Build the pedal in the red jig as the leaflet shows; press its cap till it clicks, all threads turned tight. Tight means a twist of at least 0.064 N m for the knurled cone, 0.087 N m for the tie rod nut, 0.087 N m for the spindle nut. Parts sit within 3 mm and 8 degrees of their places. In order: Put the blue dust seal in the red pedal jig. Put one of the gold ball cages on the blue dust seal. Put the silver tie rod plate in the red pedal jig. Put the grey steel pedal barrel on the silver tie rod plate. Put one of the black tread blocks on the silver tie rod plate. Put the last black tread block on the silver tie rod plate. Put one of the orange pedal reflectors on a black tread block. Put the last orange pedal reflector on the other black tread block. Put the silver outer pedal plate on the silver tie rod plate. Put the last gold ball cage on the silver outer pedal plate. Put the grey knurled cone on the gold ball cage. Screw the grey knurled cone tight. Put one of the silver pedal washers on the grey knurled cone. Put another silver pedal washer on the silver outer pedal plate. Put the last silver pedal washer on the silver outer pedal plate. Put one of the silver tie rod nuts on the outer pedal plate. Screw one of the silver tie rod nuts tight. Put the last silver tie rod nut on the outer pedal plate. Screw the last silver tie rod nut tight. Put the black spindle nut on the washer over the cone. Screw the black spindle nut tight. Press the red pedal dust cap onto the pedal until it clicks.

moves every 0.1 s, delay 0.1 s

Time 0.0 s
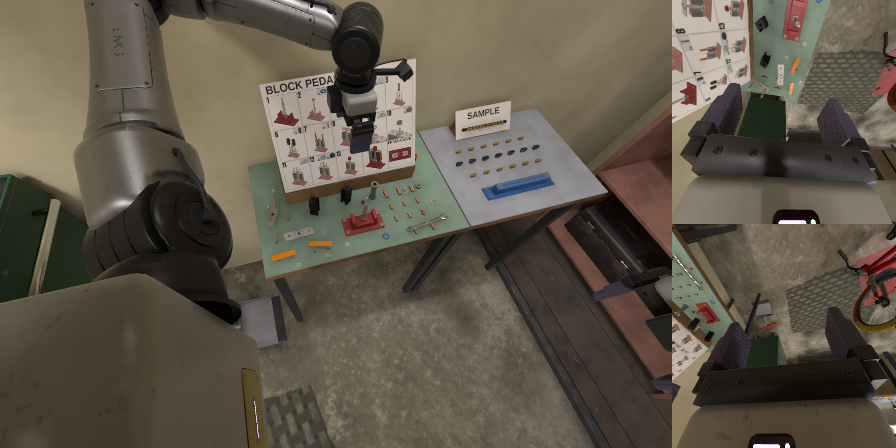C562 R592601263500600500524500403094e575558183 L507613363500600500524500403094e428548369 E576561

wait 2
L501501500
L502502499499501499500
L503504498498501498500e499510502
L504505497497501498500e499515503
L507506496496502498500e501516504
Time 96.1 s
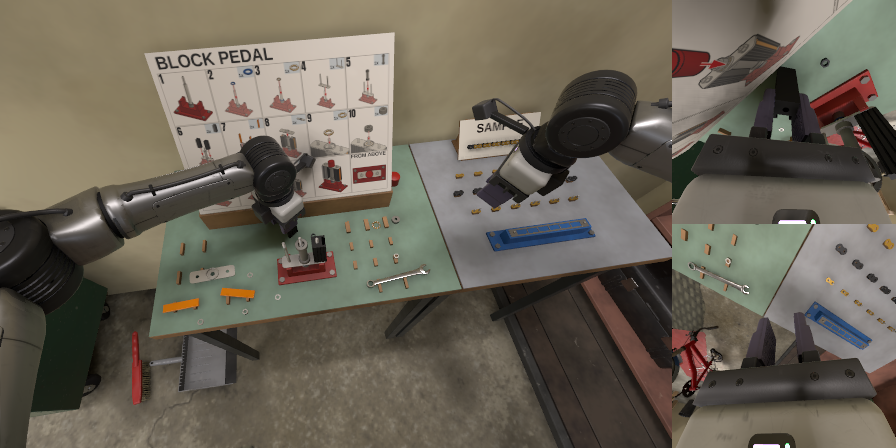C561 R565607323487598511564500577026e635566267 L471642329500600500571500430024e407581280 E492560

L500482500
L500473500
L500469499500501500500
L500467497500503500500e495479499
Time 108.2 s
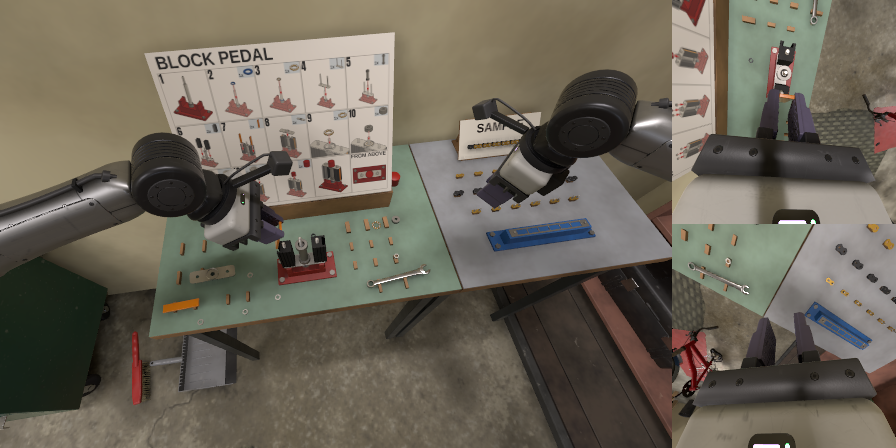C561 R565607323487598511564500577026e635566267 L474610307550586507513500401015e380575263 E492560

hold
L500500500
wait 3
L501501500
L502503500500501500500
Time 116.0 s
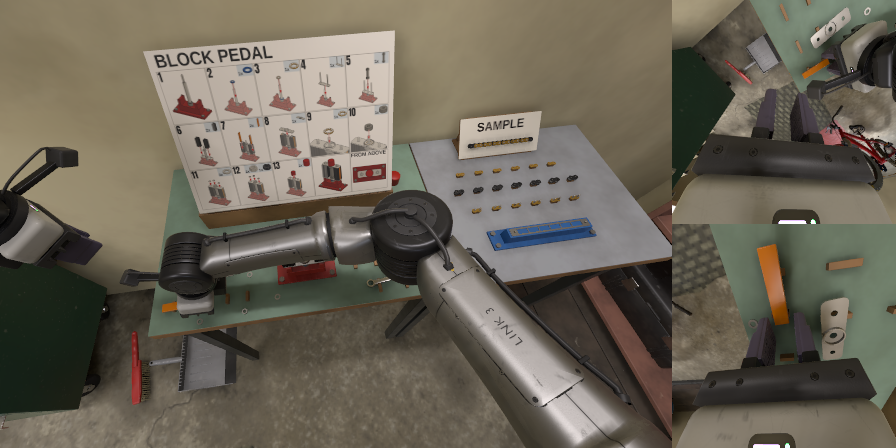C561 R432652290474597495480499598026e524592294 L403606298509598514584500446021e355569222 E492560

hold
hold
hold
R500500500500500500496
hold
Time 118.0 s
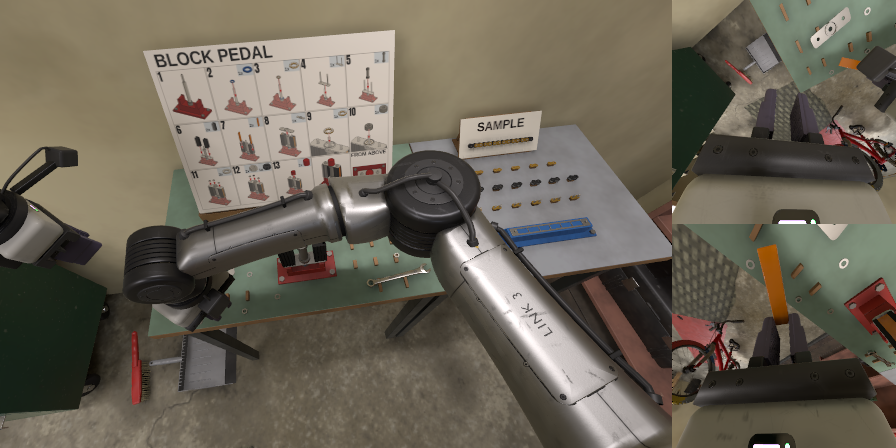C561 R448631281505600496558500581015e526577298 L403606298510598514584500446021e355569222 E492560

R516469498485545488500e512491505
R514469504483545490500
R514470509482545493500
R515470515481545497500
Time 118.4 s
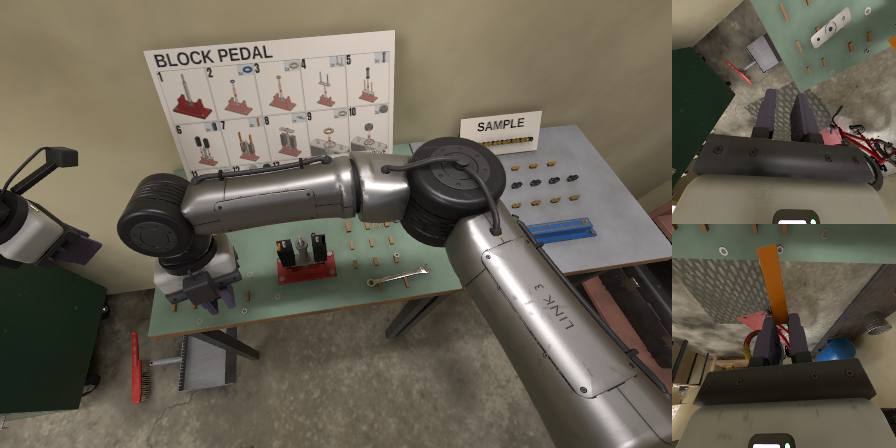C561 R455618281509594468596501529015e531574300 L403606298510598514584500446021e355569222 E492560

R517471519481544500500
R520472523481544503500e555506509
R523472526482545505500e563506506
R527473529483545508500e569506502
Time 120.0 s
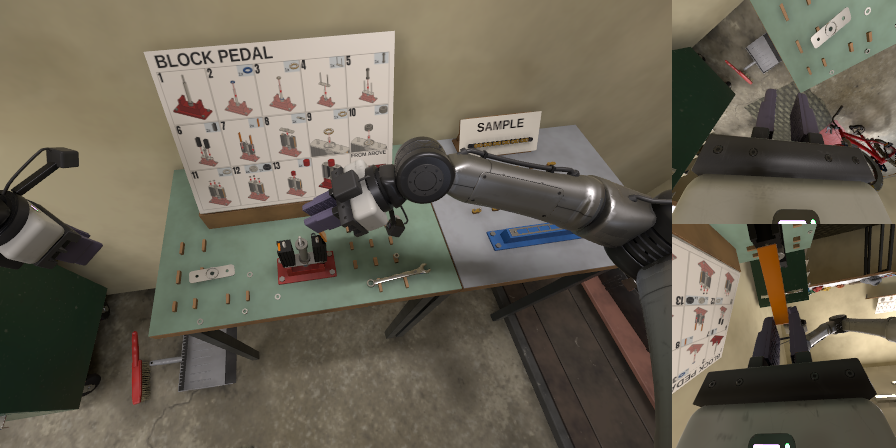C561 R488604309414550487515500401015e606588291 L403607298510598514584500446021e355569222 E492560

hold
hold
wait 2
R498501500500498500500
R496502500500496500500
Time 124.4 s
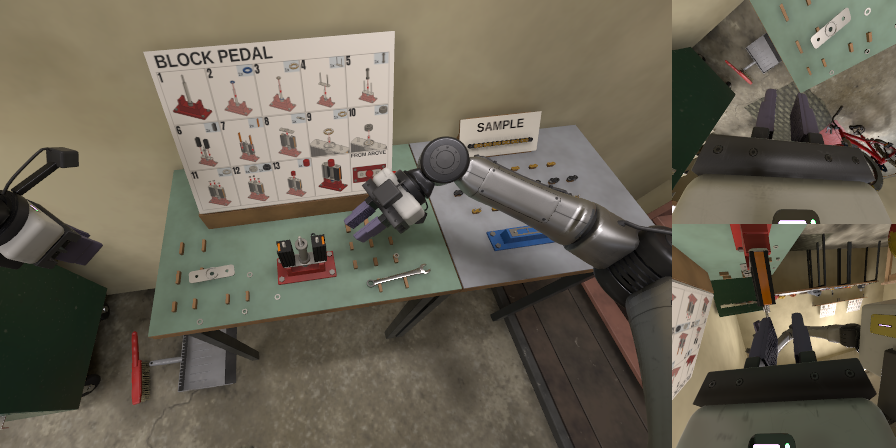C561 R509617310428552453555502417021e609599286 L403607298509598515584500446021e355569222 E492560

R546494506520461484500e493468512 L517515503496511502500
R546494508522461486500 L526527505495516503500
R545493509524461489500e502472504 L533537507494520504500
R544493510525461493500e510467499 L536541507493522505500
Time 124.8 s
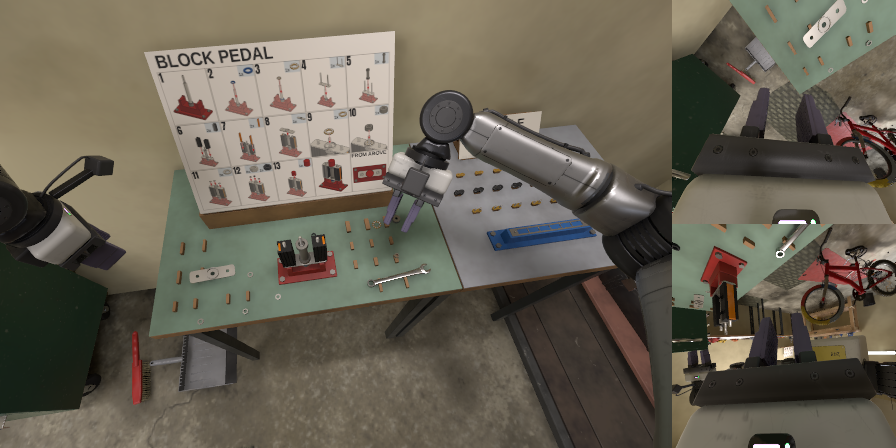C561 R527614313473579445591502459021e606587291 L409613299508599508576499435035e357571229 E492560

R543492511525461496500e520461492 L537542507493523507500
R543491512525461500500e528470485 L537542507494523507500e526513542
R541491512525462504500e533484478 L536541507495523507500e528513540
R539491512525462507500 L534539506495521507500e529513537
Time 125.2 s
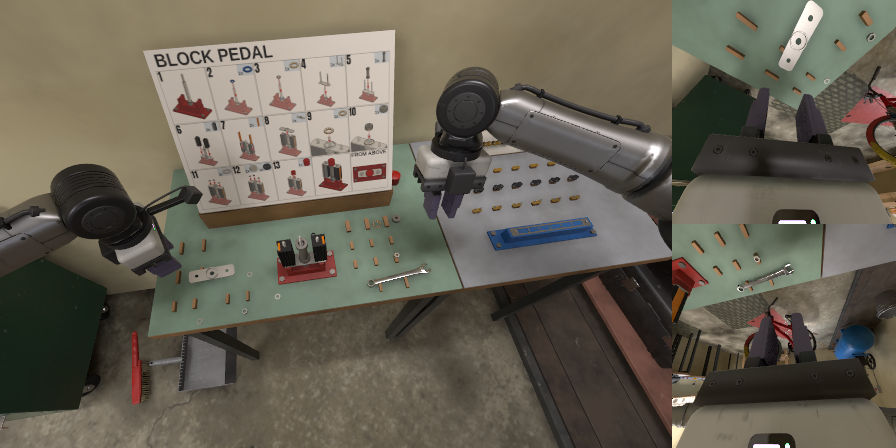C561 R545611317503596471599502514021e613573288 L424630302500600497551498414035e366576246 E492560

R536492511522463509500 L527534505496516506500
R532492509519466511500 L516525503498510503500
R525493507514473511500 L506516501500505501500
R517495505510481508500
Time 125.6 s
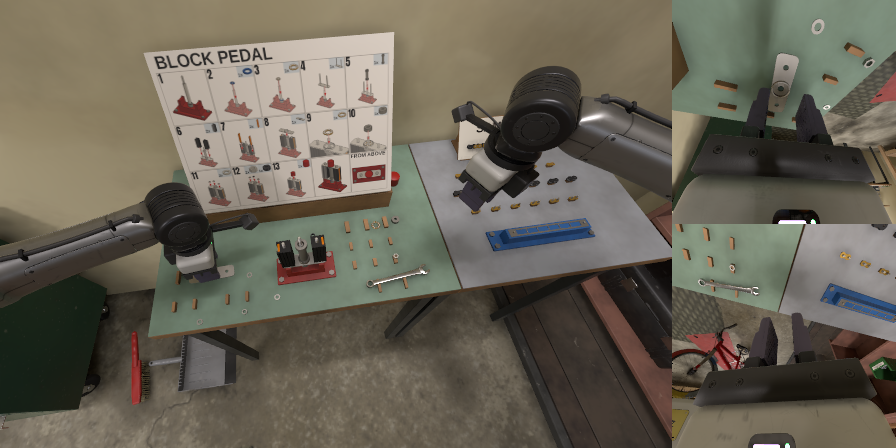C561 R560608322497600503578501562021e629572275 L435645304491599493529496404035e376582258 E492560

R509497503506488505500 L499501500
hold
hold
hold
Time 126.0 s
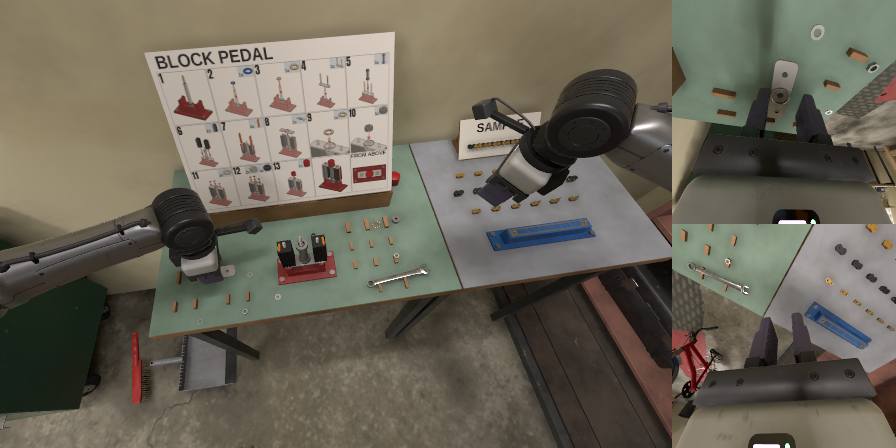C561 R565606323487598512564499576021e635573268 L436647304490599493528496404035e377583258 E492560

L500500500
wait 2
L500506501502501497500
L500512502504502494500
L500516501504502493500
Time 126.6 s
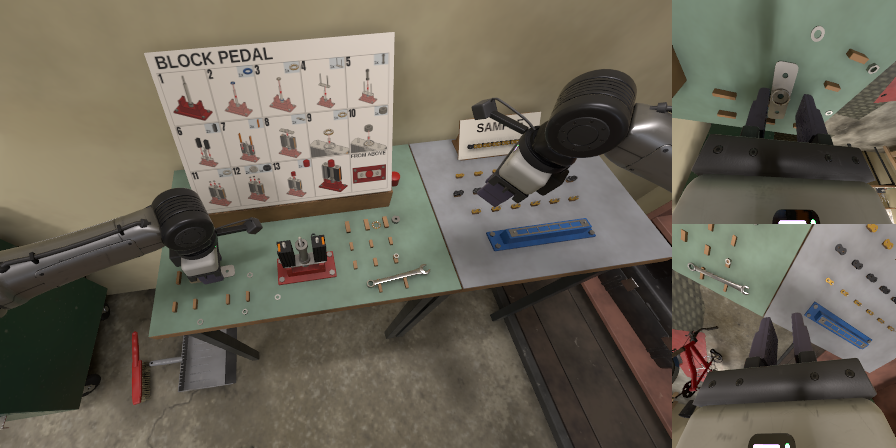C561 R565606323487598512565500576021e635573268 L436647304492600494527497404035e376584258 E492560

L500515501504502494500
L500514501
L500511501
L500507500
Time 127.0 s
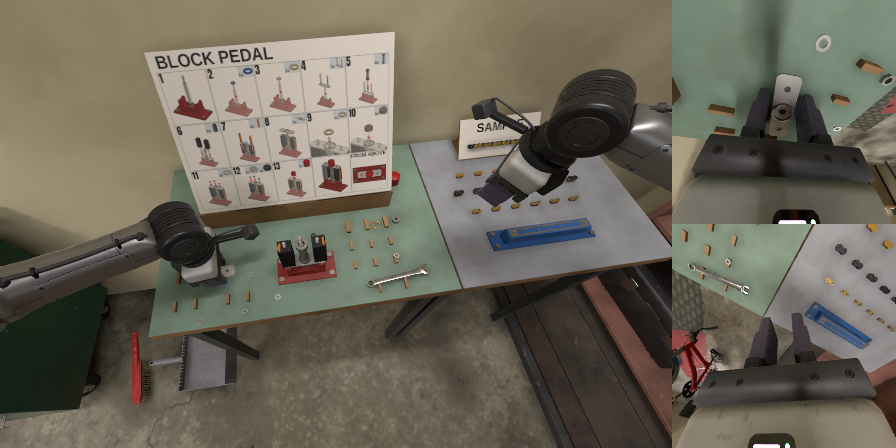C561 R565606323487598512565500576021e635573268 L436654305500600499525499403035e374588255 E492560

hold
L500505500500500500500
hold
hold
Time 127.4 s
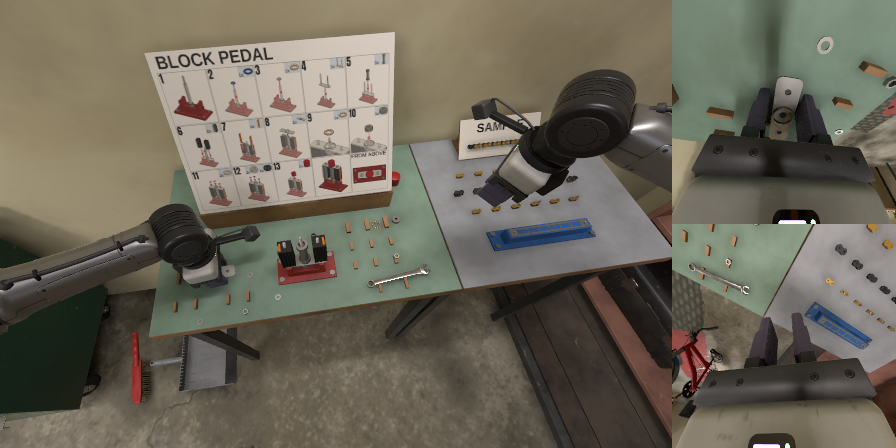C561 R565606323487598512565500576021e635573268 L436654305500600500525500403035e374588255 E492560

L500505499500500500504
hold
hold
hold
L501503498
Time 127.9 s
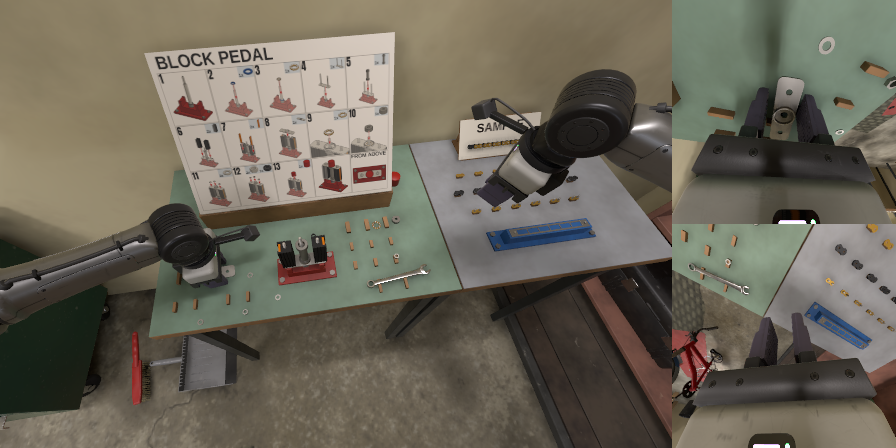C561 R565606323487598512565500576021e635573268 L436654305500600500525500403039e374588254 E492560

L501496498
L501487498
L500476500
R500500501 L499472501500500500496
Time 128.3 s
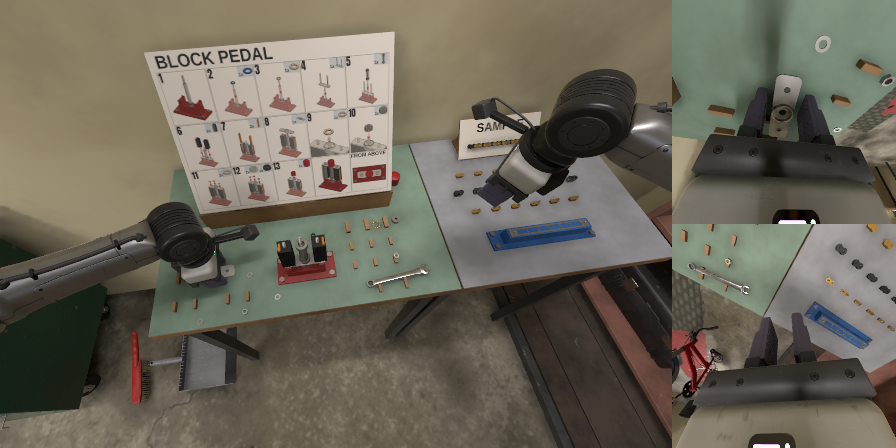C561 R565606323487598512565500576021e635573268 L436652305500600500525500403039e374587255 E492560

L500481501
L500495500
hold
hold
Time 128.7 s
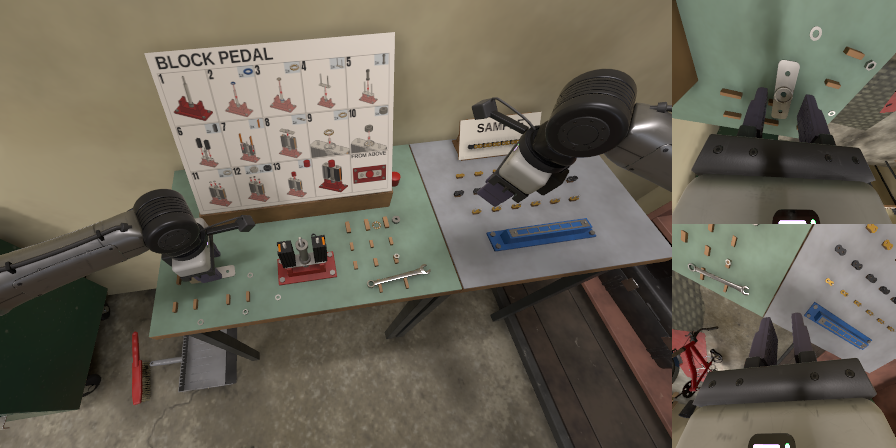C561 R565606323487598512565500576021e635573268 L436645305500600500524500403039e373584254 E492560

hold
hold
hold
hold
hold
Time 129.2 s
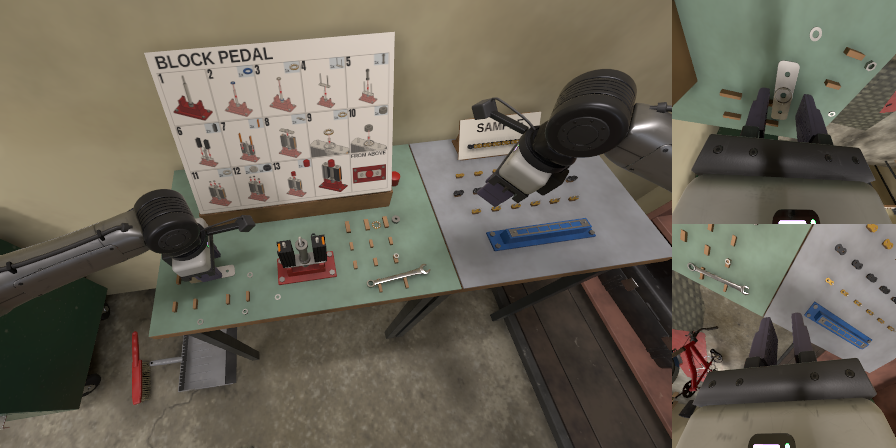C561 R565606323487598512565500576021e635573268 L436645305500600500525500403035e373584254 E492560

L505500501
L509501501e506499507
L509506501e506500507
L505510501
L502508500
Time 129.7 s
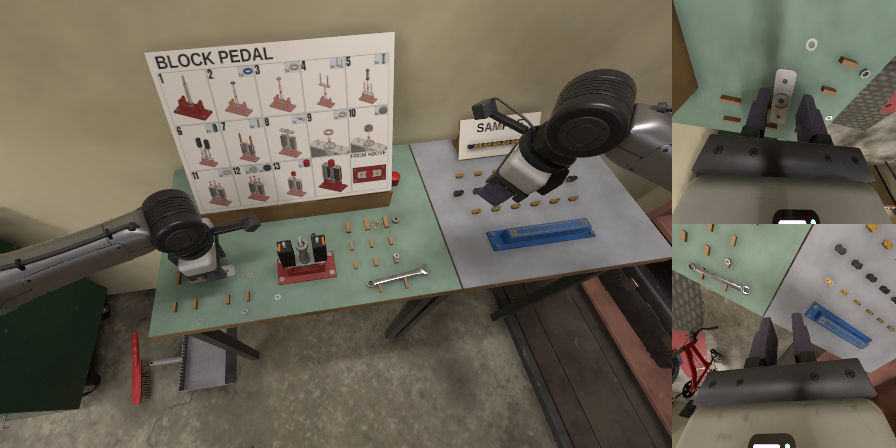C561 R565606323487598512565500576021e635573268 L438646305500600500524500403035e375584256 E492560

hold
hold
hold
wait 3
L500506501
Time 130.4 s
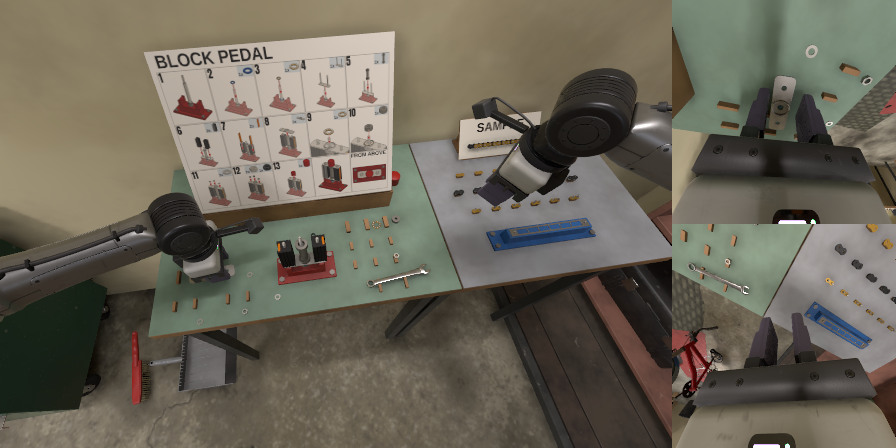C561 R565606323487598512565500576021e635573268 L439648305500600500525500403035e375585257 E492560

L500512501
L500514500
L499513500
L499511500
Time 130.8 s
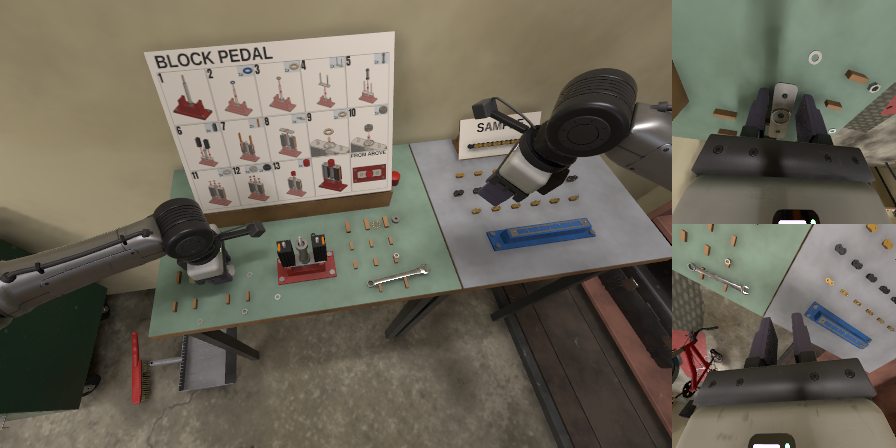C561 R565606323487598512565500576021e635573268 L439652306500600500524500403035e376587257 E492560

L500509500
L501506500
hold
hold
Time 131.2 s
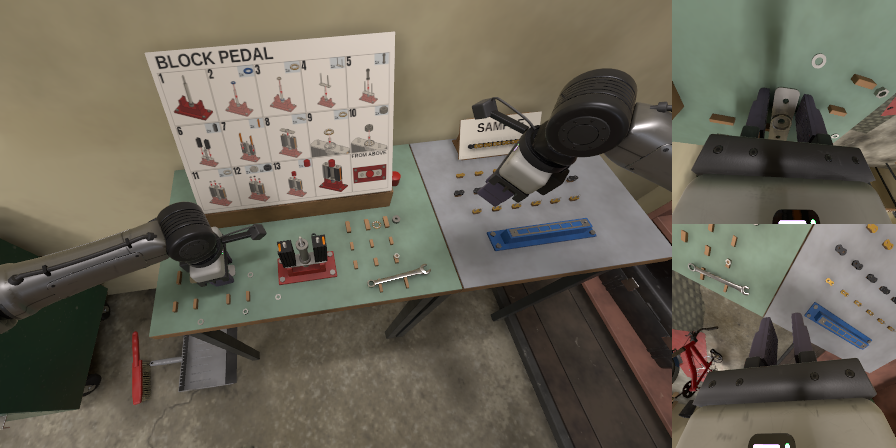C561 R565606323487598512565500576021e635573268 L439654306500600500525500403035e376588257 E492560

L501505500500500500504
hold
L501503500
L501496500
L501487500
L500476500
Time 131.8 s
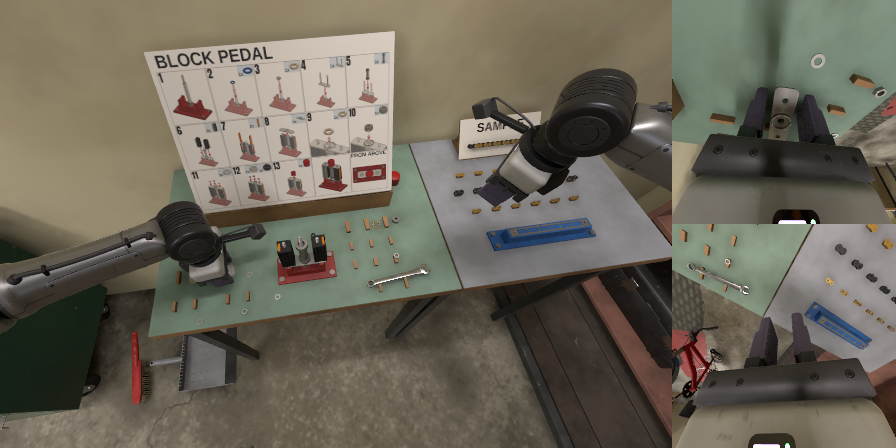C561 R565606323487598512565500576021e635573268 L439653306500600500525500403039e376588257 E492560

L499472500500500501496
L499481500
L500495500
hold
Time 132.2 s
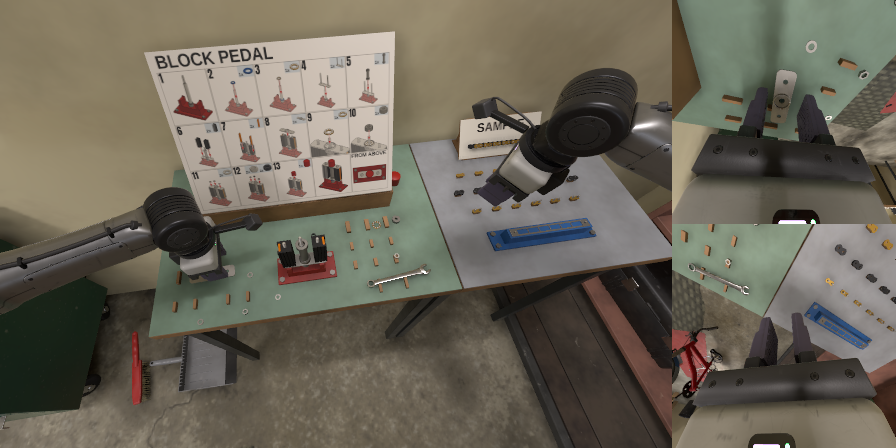C561 R565606323487598512565500576021e635573268 L439644306499600500524500403039e375584256 E492560

hold
hold
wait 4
L506500501
L511501502500500499500
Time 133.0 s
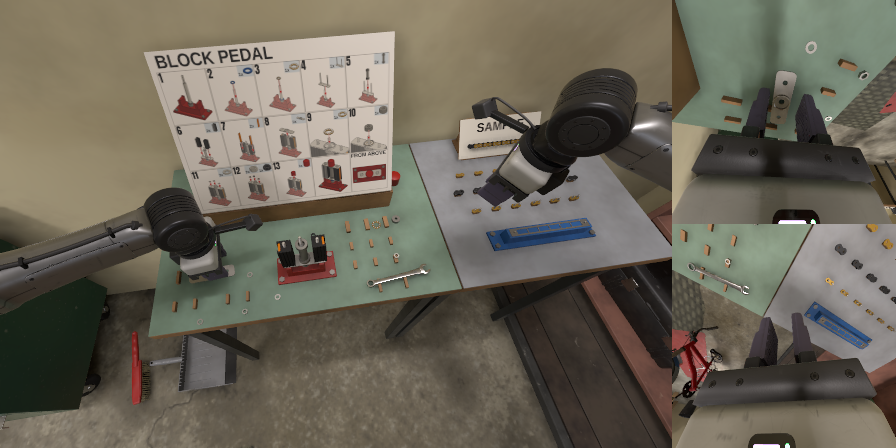C561 R565606323487598512565500576021e635573268 L439645306499600500525500403035e375584257 E492560

L511505503
L507510502
L502508500
hold
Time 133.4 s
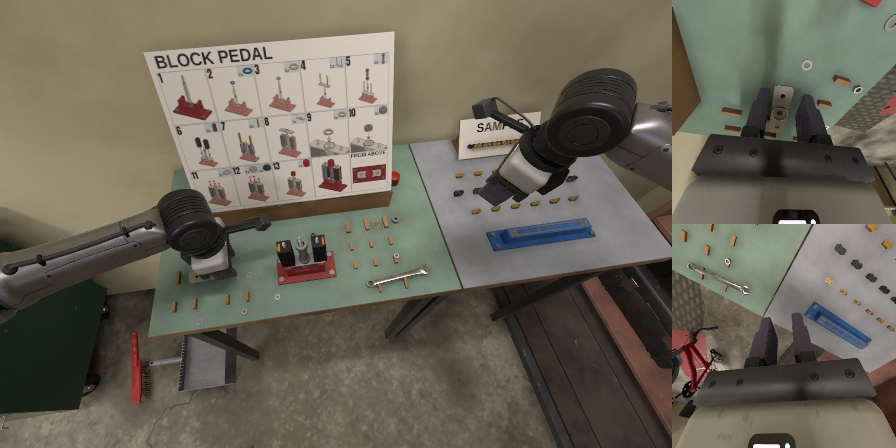C561 R565606323487598512565500576021e635573268 L443647306500600500524500403035e378585259 E492560

hold
hold
hold
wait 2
L500506500e501500501
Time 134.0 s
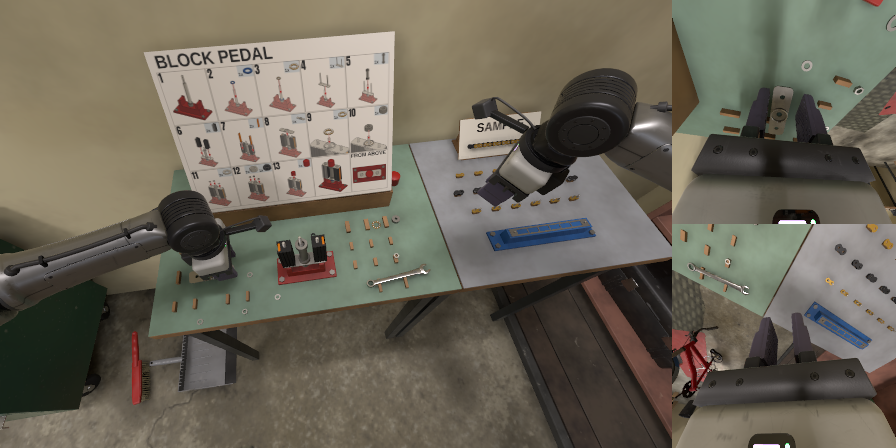C561 R565606323487598512565500576021e635573268 L443647306500600500524500403035e378586259 E492560

L500512501e502501502
L500514501e502505501
L500513500
L500511499
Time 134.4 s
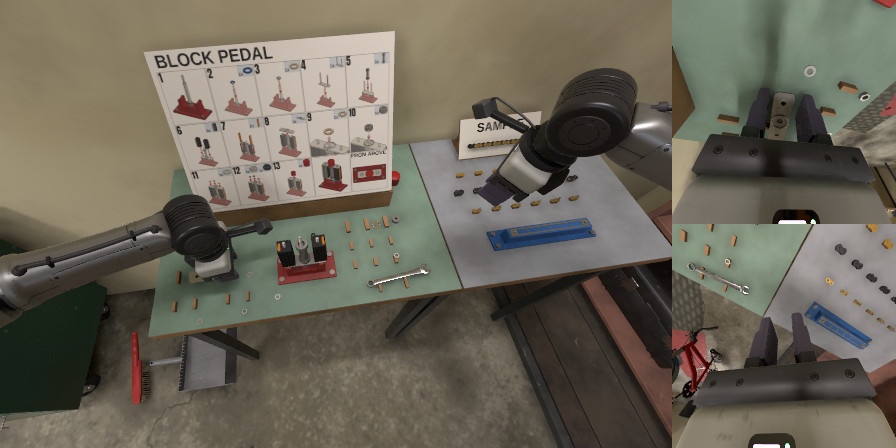C561 R565606323487598512565500576021e635573268 L442651307500600500525500403035e378587259 E492560

L500509500
L500506501
hold
hold
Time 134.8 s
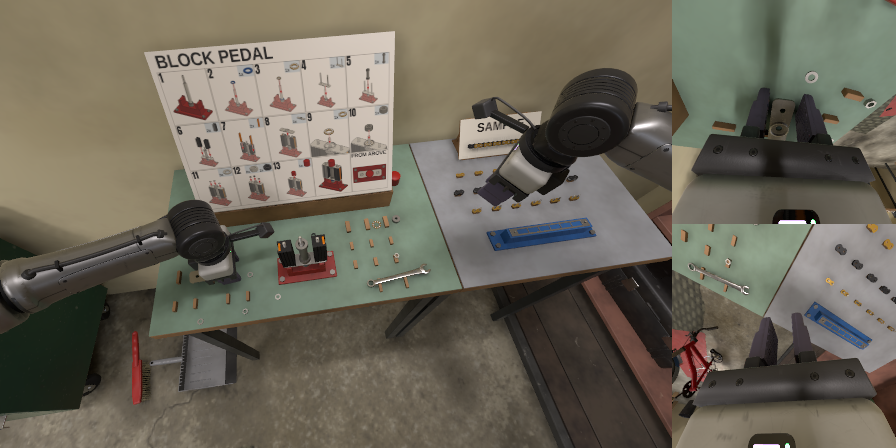C561 R565606323487598512565500576021e635573268 L442654307500600500524500403035e379588259 E492560

L500505500500500500504
hold
L500504500
L500497501
L501487500
L501476500
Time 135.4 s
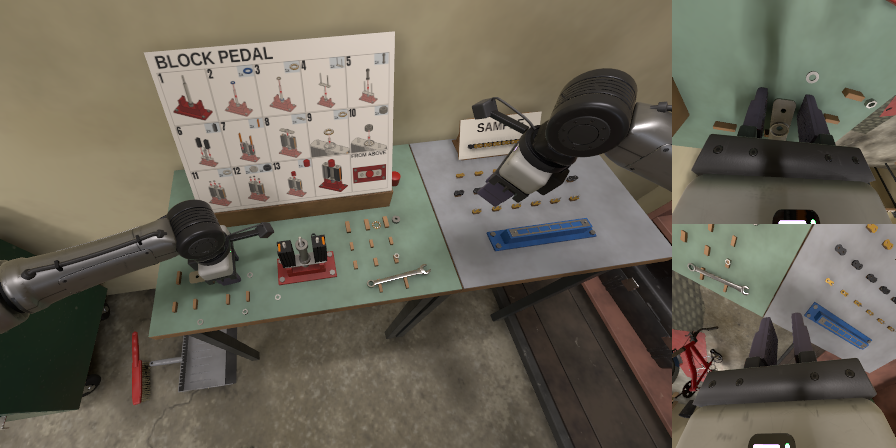C561 R565606323487598512565500576021e635573268 L442654307500600500525500403039e379588259 E492560

L500472500500500500496
L499481500
L500494500
hold
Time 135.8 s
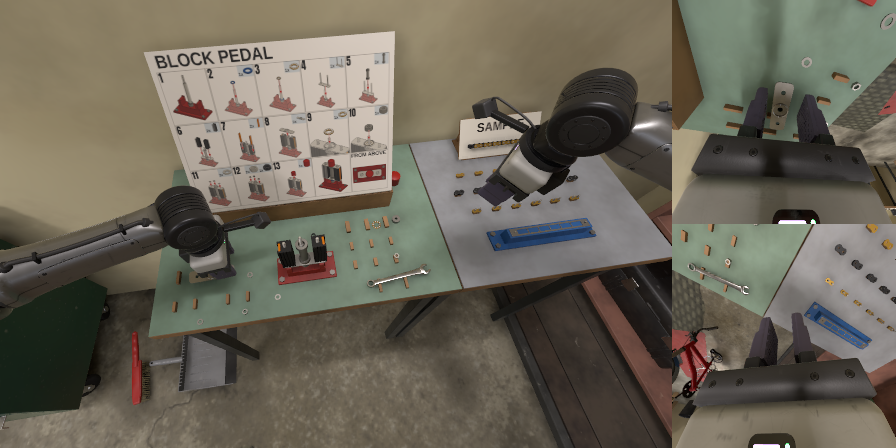C561 R565606323487598512565500576021e635573268 L442644307500600500525500403039e377584259 E492560

hold
hold
hold
hold
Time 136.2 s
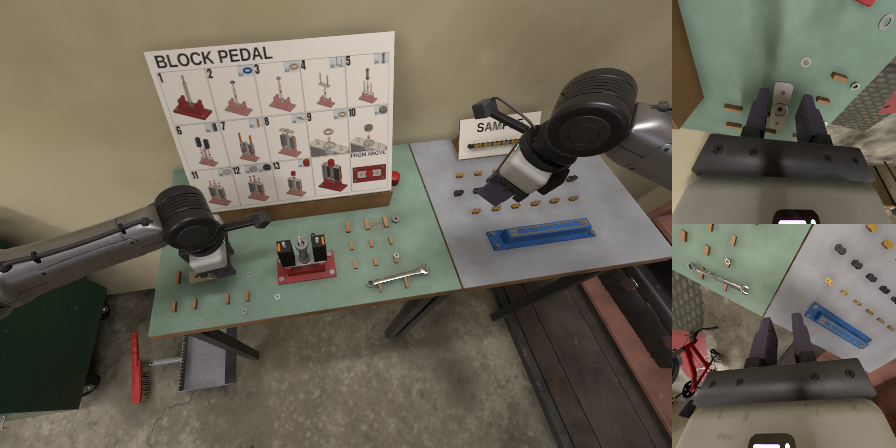C561 R565606323487598512565500576021e635573268 L443645307500600500525500403035e378584259 E492560

hold
hold
L495498499499500505500
L490495497497500512500
L484496495495500520500
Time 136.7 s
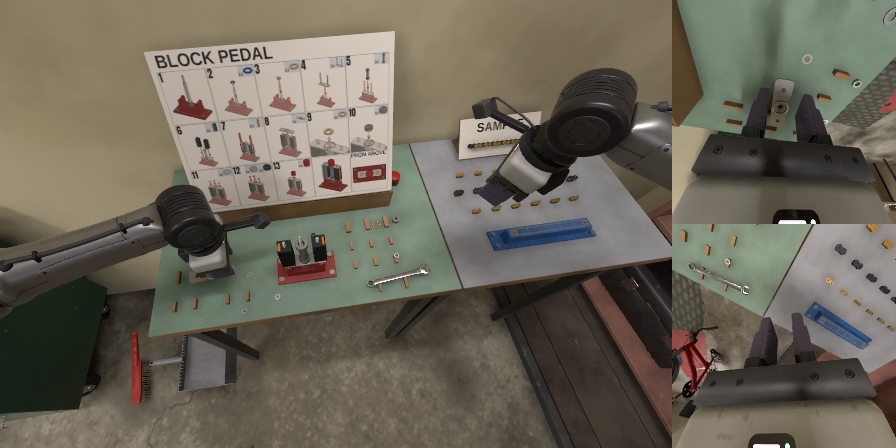C561 R565606323487598512565500576021e635573268 L441644306495600499525500403035e378584259 E492560

L481500495494500524500e515488516
L484506496495499519500
L491509498497500510500
L497507498499500504500
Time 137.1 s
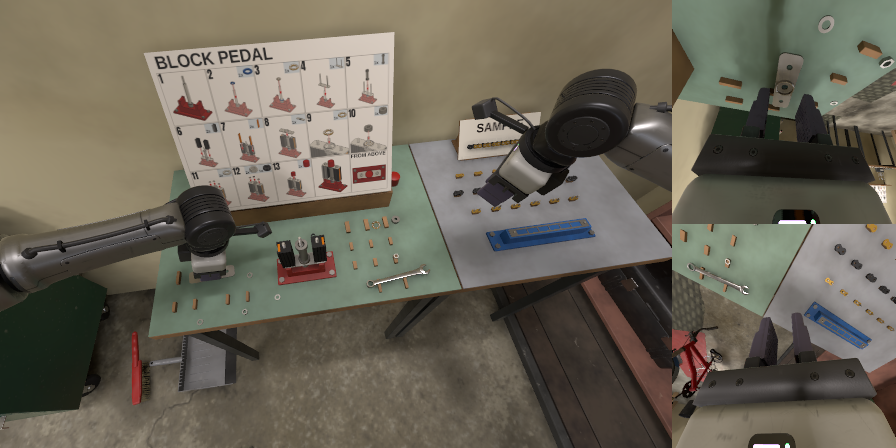C561 R565606323487598512565499576021e635573268 L435645305469595492525500403035e383580264 E492560

hold
L500500500
hold
hold
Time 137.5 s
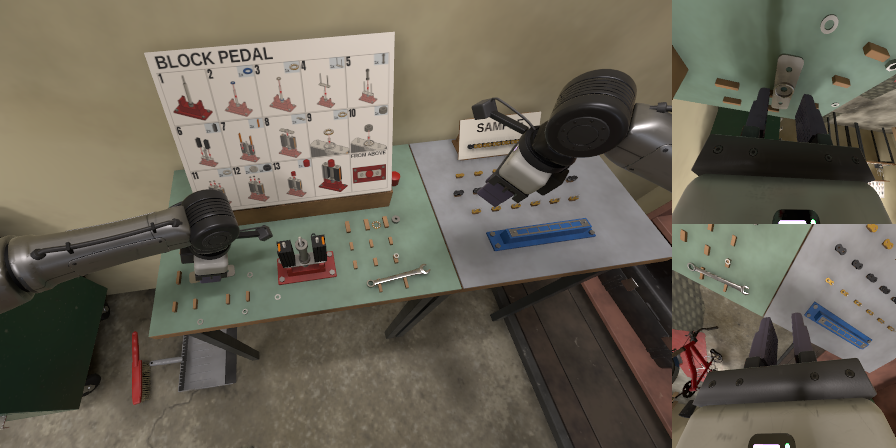C561 R565606323487598512565500576021e635573268 L434646304467594492525500403035e384581265 E492560

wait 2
L498505500
L497509500500501500500
L498511500
L499510500
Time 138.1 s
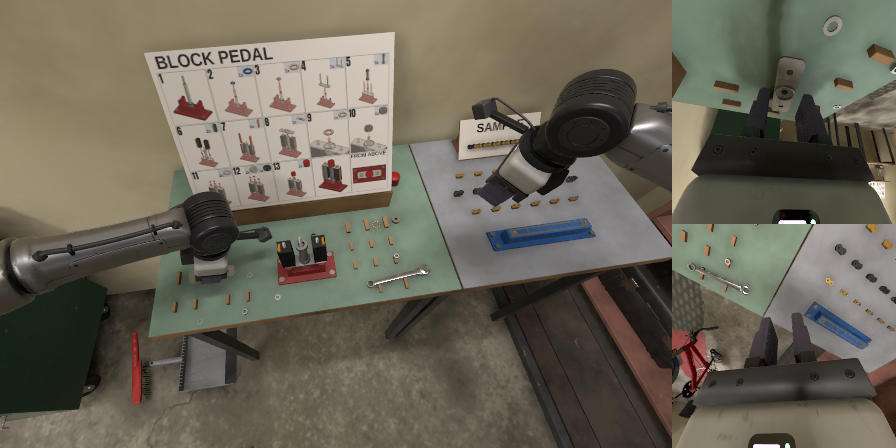C561 R565606323487598512565500576021e635573268 L434648304467594492524500403035e383582265 E492560

hold
L500502500
hold
L500500500500500500496
hold
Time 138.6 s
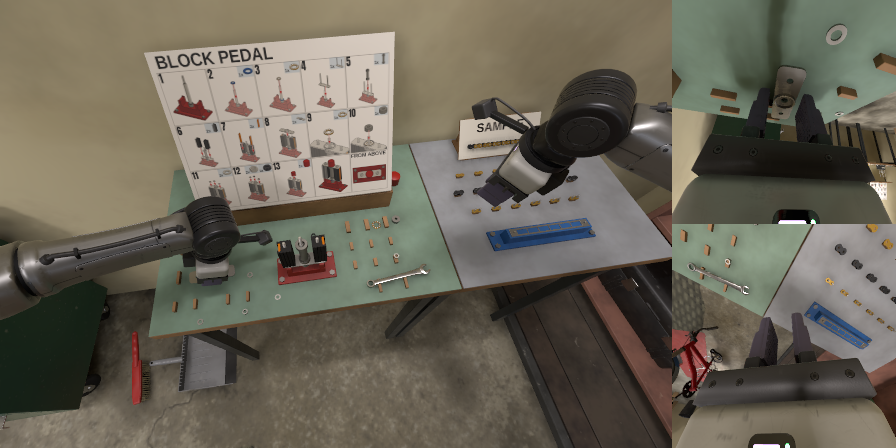C561 R565606323487598512565500576021e635573268 L433651304467594492524500403035e384583265 E492560

hold
L500500500500500500496
hold
L500500500500500500496
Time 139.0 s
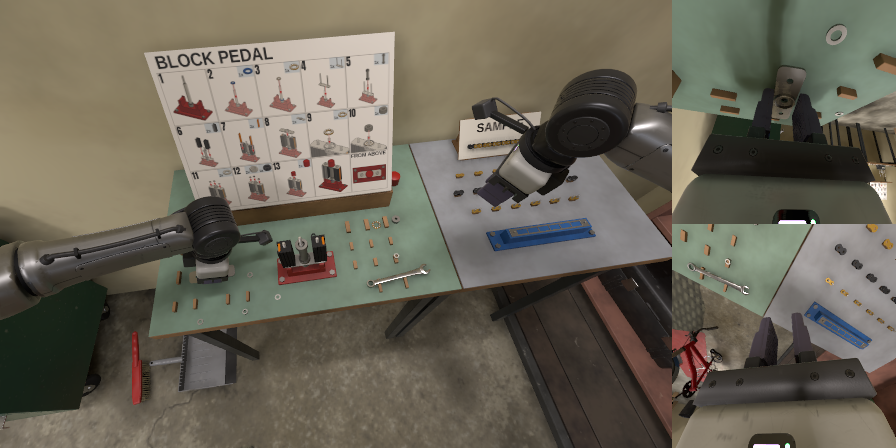C561 R565606323487598512565500576021e635573268 L433651304467594492524500403026e384583265 E492560

hold
L500501500500500500496
hold
L500501500500500500496
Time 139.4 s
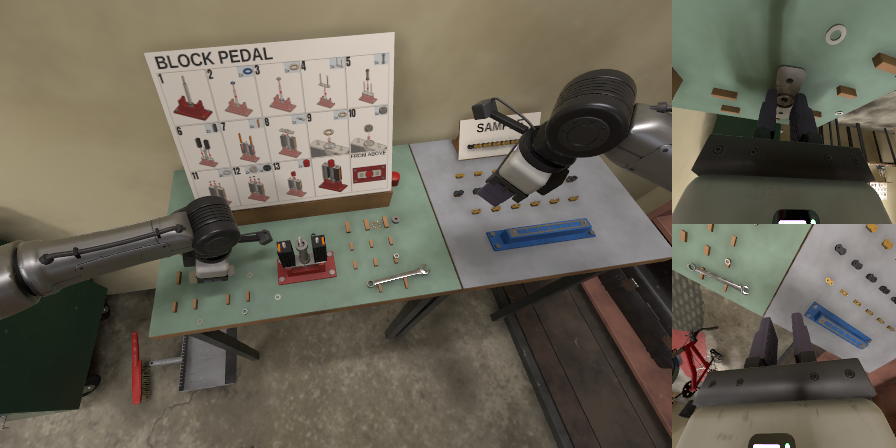C561 R565606323487598512565500576021e635573268 L434650304467594492524500403019e384583265 E492560

hold
L500502499500500500496
hold
L500502499499500500497
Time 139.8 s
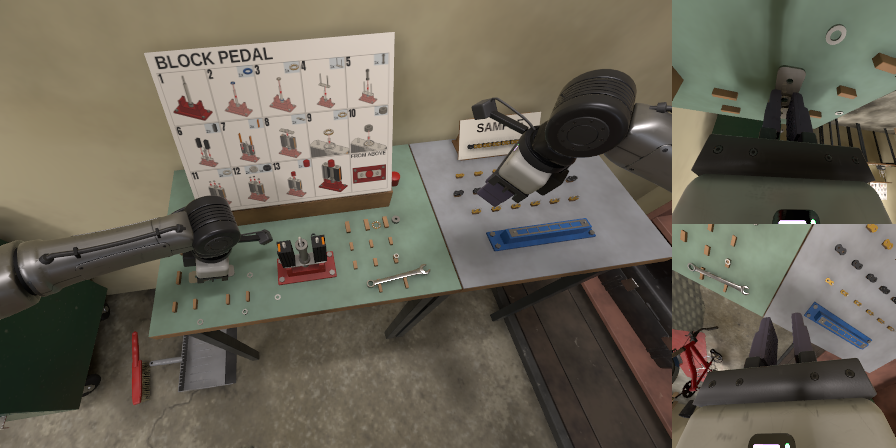C561 R565606323487598512565500576021e635573268 L434650304467594492524501403011e384583265 E492560

hold
L500502499500500500497
hold
L499502499
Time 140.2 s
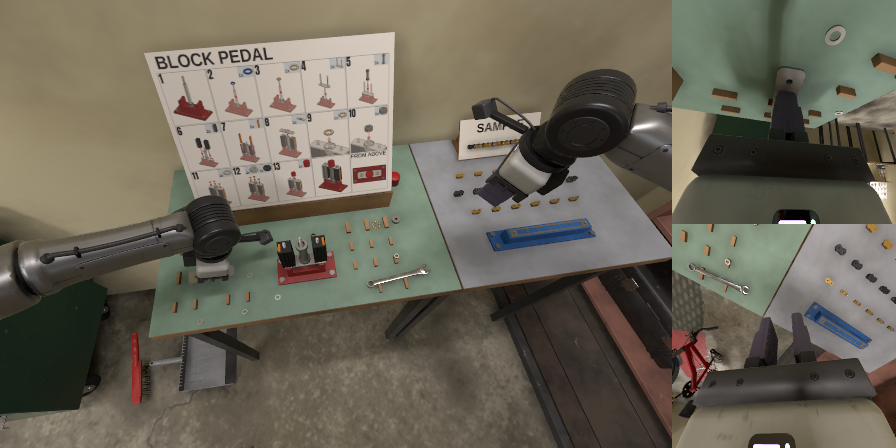C561 R565606323487598512565500576021e635573268 L434650304467594492524500403000e384583265 E492560

hold
hold
L499502499500500500535
hold
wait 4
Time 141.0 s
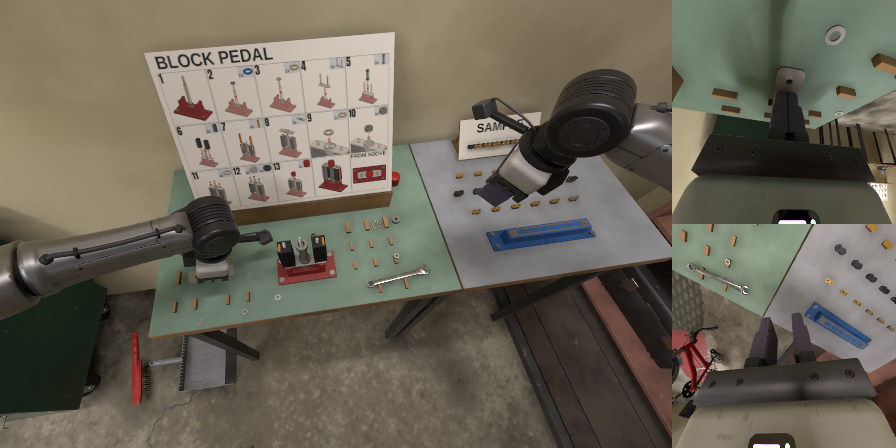C561 R565606323487598512565500576021e635573268 L434650304467594492524500403005e383583265 E492560

hold
hold
hold
hold
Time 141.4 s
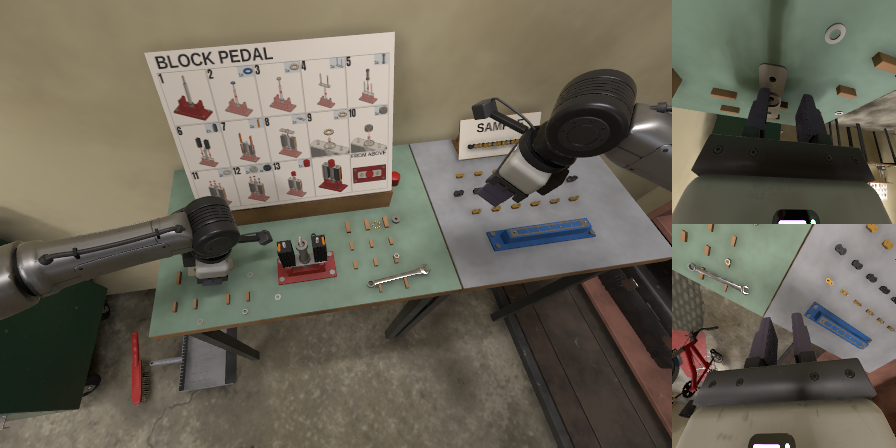C561 R565606323487598512565500576021e635573268 L434650304467594492524501403035e383583265 E492560

L500497500
L500489500
L500479500
L500472501
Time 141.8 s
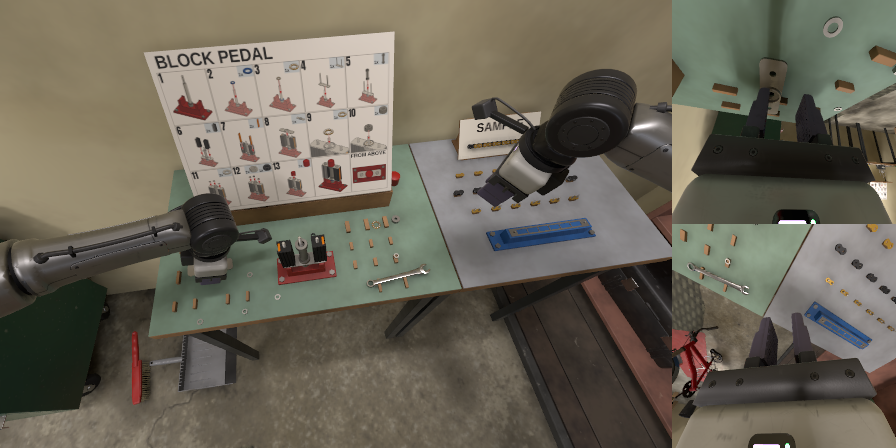C561 R565606323487598512565500576021e635573268 L434648304467594492524500403035e383582265 E492560

L500477501
L500490500
L500500499
hold
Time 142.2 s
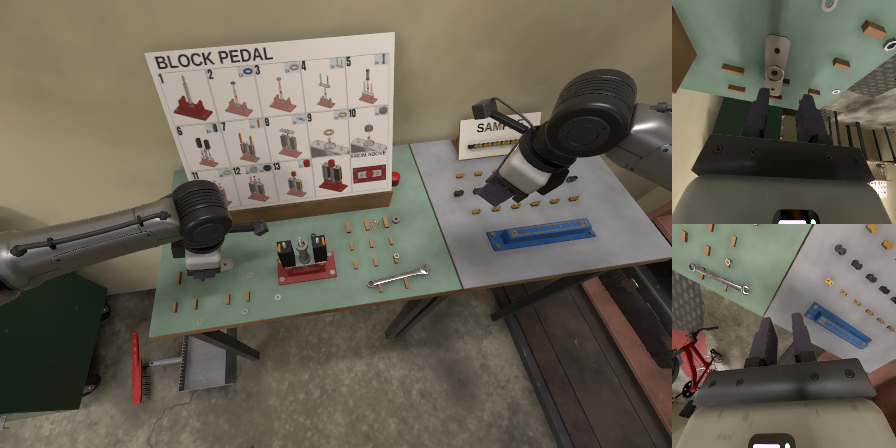C561 R565606323487598512565500576021e635573268 L433640304467594492524500403035e382578264 E492560

hold
hold
hold
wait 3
L500501506503500494500
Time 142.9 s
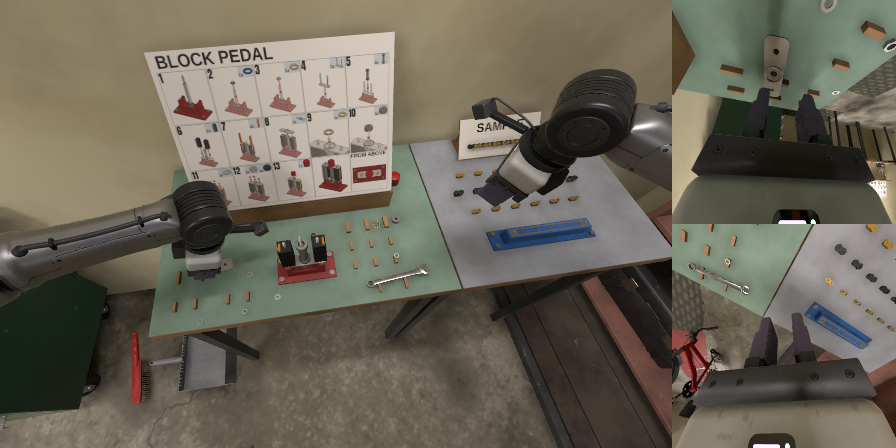C561 R565606323487598512565500576021e635573268 L433641304467594492524500403035e382579264 E492560

L501503511506500488500
L500509511506500487500
L500513507505500491500
L500510504503500495500
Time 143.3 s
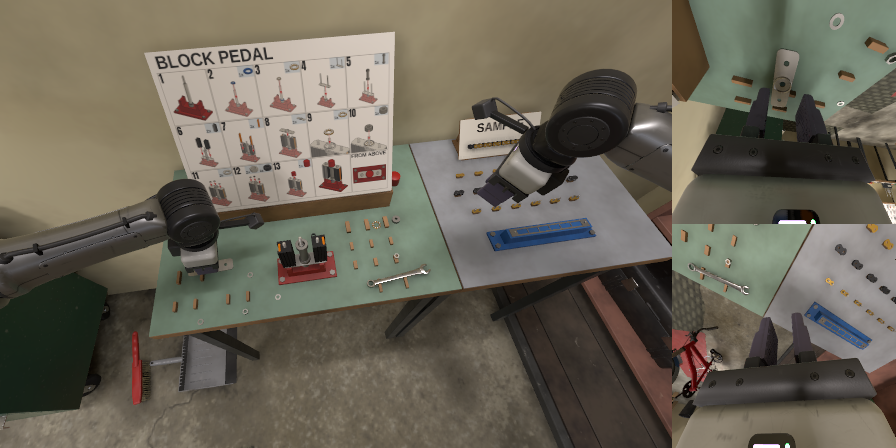C561 R565606323487598512565500576021e635573268 L434643308481598498524503403035e379580261 E492560

hold
hold
hold
hold
hold
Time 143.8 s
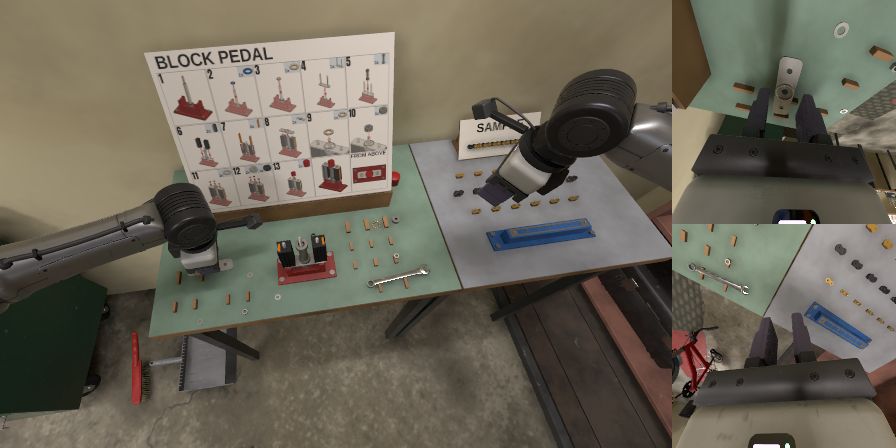C561 R565606323487598512565500576021e635573268 L434645309483599500524504403035e378582260 E492560

hold
L500506499e501500501
L500512499e501502501
L500515499
L500513500
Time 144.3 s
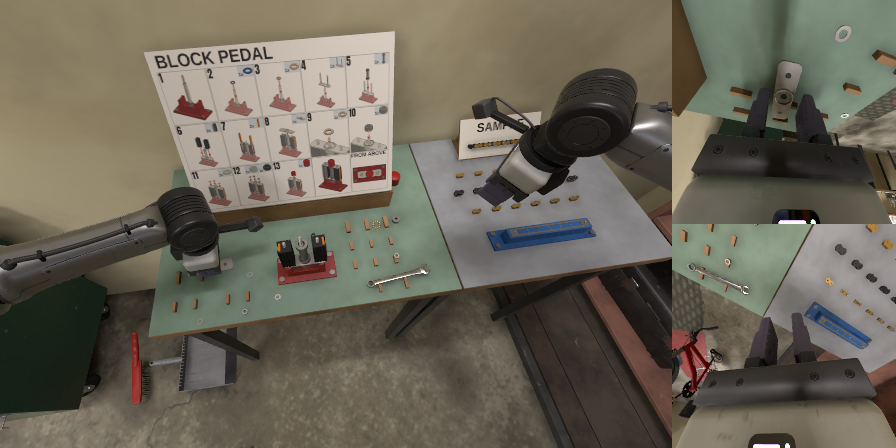C561 R565606323487598512565500576021e635573268 L434648308483599500524504403035e378582260 E492560

L500512500
L500510500
L500507500
hold
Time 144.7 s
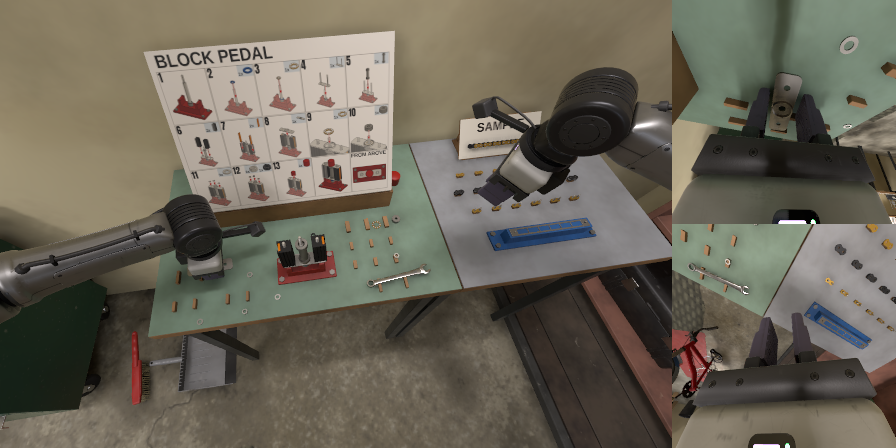C561 R565606323487598512565500576021e635573268 L434652308483599500524504403035e379585260 E492560

hold
L500499500500500500496
hold
hold
hold
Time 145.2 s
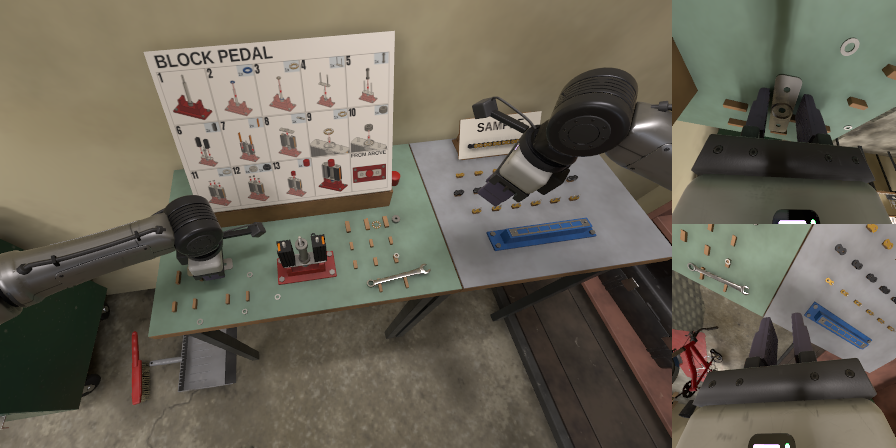C561 R565606323487598512565500576021e635573268 L434652308483599500524504403033e379585260 E492560

L500500500500500500496
hold
L500501500500500500496
hold
